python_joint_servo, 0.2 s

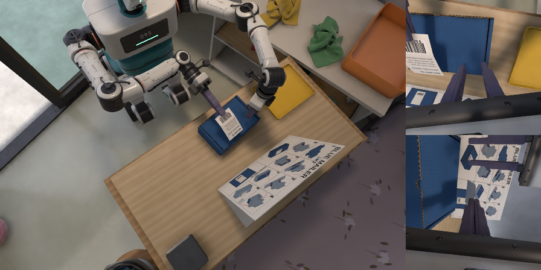R joints 102 1 -98 105 -153 88 10, 557 109 183, 94 17 -31, 30 5 95, 0. L joints 109 24 -100 48 -72 98 -133, 606 231 147, 1 -7 -100, -39 92 -7, 35. Torso joints 210. Base. Camera 828 -196 1113, -23 20 -95, 52 85 5
right.servo_j([1.778, 0.024, -1.716, 1.824, -2.663, 1.531, 0.183])
right.gripper.move(0.000)
left.servo_j([1.910, 0.421, -1.753, 0.843, -1.253, 1.706, -2.320])
left.gripper.move(0.035)
torso.move(0.210)
base.move(0.000, 0.000, 0.000)

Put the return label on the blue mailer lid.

right.servo_j([1.782, -0.008, -1.716, 1.811, -2.656, 1.545, 0.193])
left.servo_j([1.909, 0.421, -1.753, 0.843, -1.253, 1.705, -2.320])
